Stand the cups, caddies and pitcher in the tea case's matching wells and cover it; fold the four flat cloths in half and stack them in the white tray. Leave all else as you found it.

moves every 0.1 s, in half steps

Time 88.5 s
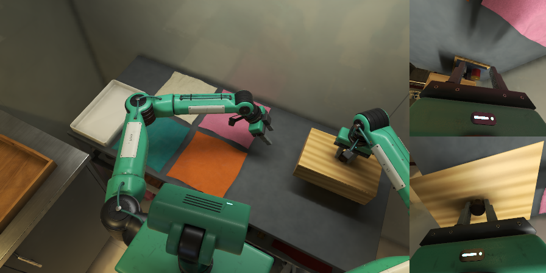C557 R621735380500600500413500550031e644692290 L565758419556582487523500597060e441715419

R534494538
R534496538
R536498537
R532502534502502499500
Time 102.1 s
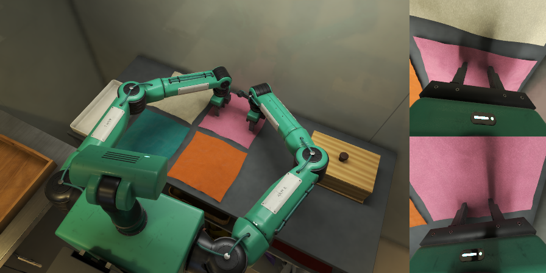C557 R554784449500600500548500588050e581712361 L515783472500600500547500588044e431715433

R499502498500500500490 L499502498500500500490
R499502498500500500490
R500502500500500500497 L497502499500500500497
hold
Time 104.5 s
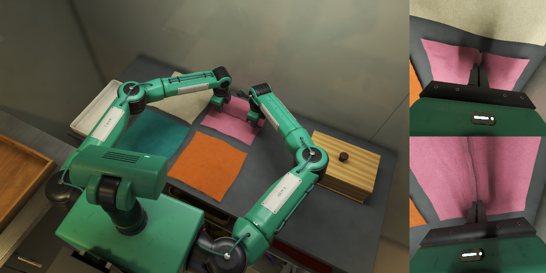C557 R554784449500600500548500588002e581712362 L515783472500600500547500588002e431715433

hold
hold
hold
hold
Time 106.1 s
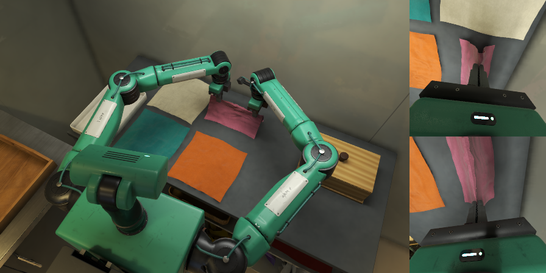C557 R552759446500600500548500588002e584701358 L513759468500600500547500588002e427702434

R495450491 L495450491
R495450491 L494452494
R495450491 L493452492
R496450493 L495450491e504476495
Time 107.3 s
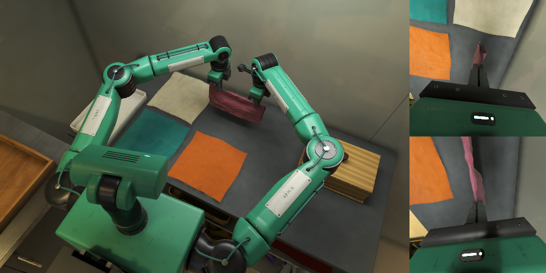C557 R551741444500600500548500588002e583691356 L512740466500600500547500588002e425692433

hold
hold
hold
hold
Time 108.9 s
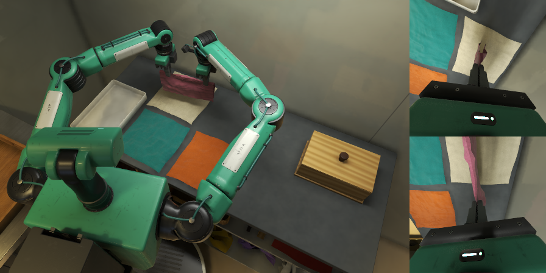C557 R495741477500600499529501596002e549691394 L453741490501600499528500596002e380692439

B506530535
B503515518
hold
hold
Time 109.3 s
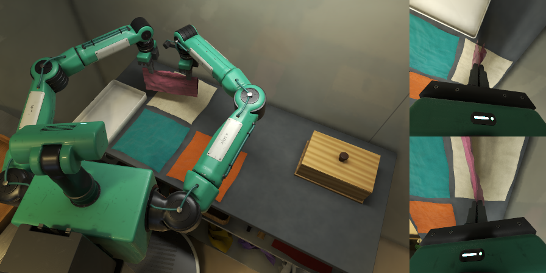C557 R483741481500600500525500597002e536691404 L440740493500600500524500597002e364692439

R503500498500500500500
L491500501500500500500
hold
hold
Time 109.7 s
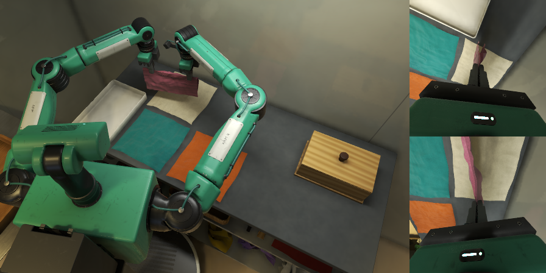C557 R483741482500600500524500597002e536691405 L439741493500600500524500597002e364692439

L501496497
hold
hold
hold
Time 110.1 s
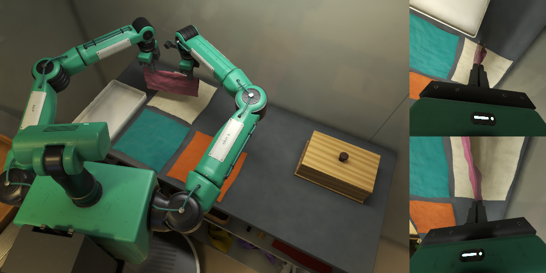C557 R483741481500600500525500597002e536691405 L440740493500600500524500597002e364692439

hold
R495498499502498499500 L491498493500498500500
R487498498502494499500 L484498489502494499500
R475498501502488499500 L472498484504488500500
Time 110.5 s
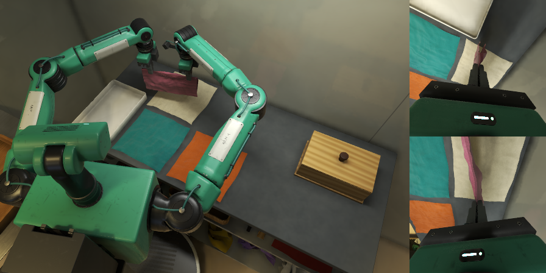C557 R482741482500600500521499598002e536691405 L438740492500600501521499598002e362692439

R466498502504482500500 L462498479504484500500
R458498504506480499500 L454498474504480500500
R454496504506478499500 L449498470504476500500
R452498505506476499500 L448498468504476500500
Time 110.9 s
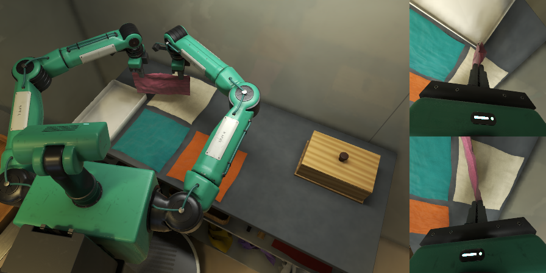C557 R472741483501600505505495600002e531691407 L428740486500600505505495600002e348691438

R452498505507476500500 L451500469506478499500e442492488
R451498504507476500500 L451500469505476501500
R448498503507476500500 L451498469505476501500
R449498505508476502500 L454498469505476501500
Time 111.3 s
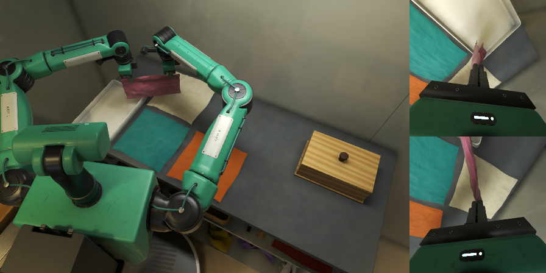C557 R461741485499599510487490599002e526691410 L417741480499599511487489599002e335689435

R449498505507476503500 L454500469505476501500
R448498503505476501500 L455498468505478501500
R448498503507476500500 L457498470505478501500
R446496504507476503500 L459498471505476504500e467490484
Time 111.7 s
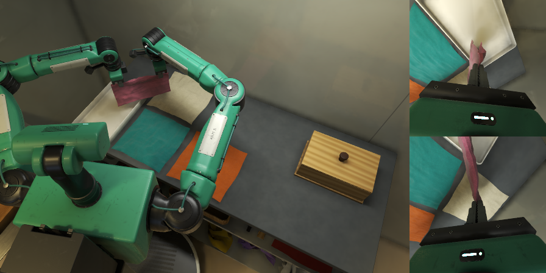C557 R449741486496599514469485594002e520692413 L407741474496599515469485594002e324688431

R446498504507478503500 L461500470505476504500e470492485
R446498504507478503500 L461498470507476503500e466492483
R446498504507476503500 L459498471505476501500
R444498503507476503500 L460498472505476504500
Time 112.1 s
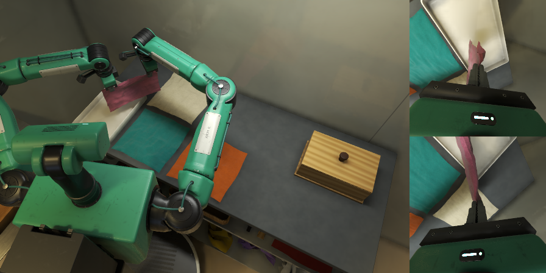C557 R437741488491598517453480586002e513692416 L398741467491598518452480586002e317686427

R441500503507476503500 L459500473505476504500
R441500503507476503500 L460498475505476504500
R437498503506476506500 L458498476506476506500
R436498506507478508500 L457500479506478506500
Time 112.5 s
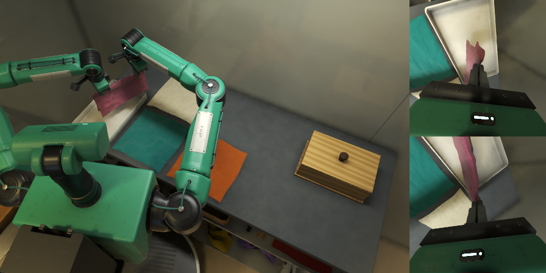C557 R423741489484597519439475575002e504694418 L388741462484597520439474575002e310685423

R439500506509480507500 L458502483506480506500
R437502507508480505500 L456502489506482506500
R438502509506482506500 L457502491507482508500e479496485
R436502510507484508500 L455502492507482508500
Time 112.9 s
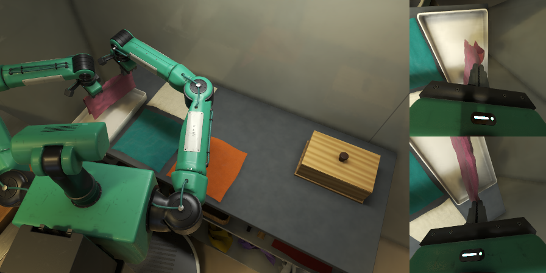C557 R408742491477595521430469564002e495697420 L378742460476595522430467564002e304685419

R436502510508484509500 L455502494505484509500
R436502510508484509500 L453500495505484509500
R436502510507484508500 L456502496505484509500
R436502510507484508500 L456502496505484509500
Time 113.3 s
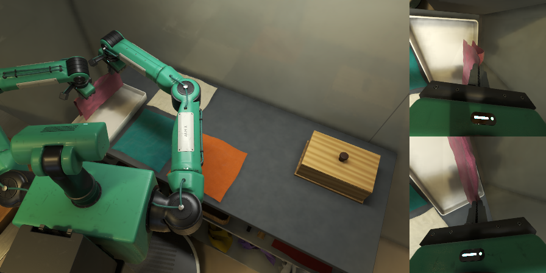C557 R393743494468592522425461553002e483700421 L368743460468592522425461553002e299686416

R438502509507484508500 L457502498507484508500
R444502508505486509500 L461502498506486506500
R454502504504488507500 L468502498504488507500
R469500502503492505500 L477500497501492506500e494498494
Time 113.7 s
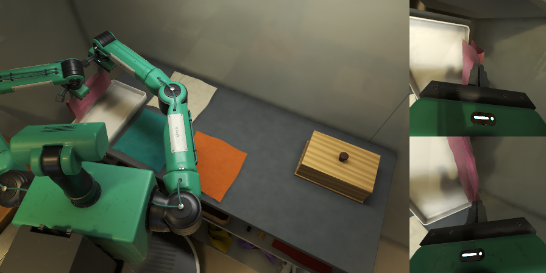C557 R381744496461590522422456544002e472703421 L359744460461589522422455544002e296687413

R482498501502496503500 L489498497502494503500e498494497
L496498498
hold
R501498497
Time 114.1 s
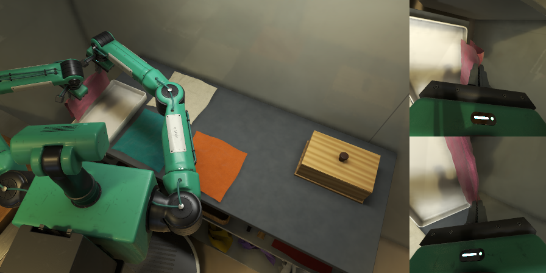C557 R380744497460589522422455543002e469704420 L358744460460589522422454542002e295686412

hold
hold
hold
R504496495 L505496497
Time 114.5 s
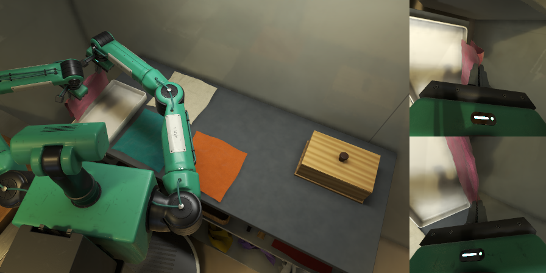C557 R380744497460589522422455543002e469704420 L358744460460589522422454542002e295686412

R506496494
hold
hold
hold
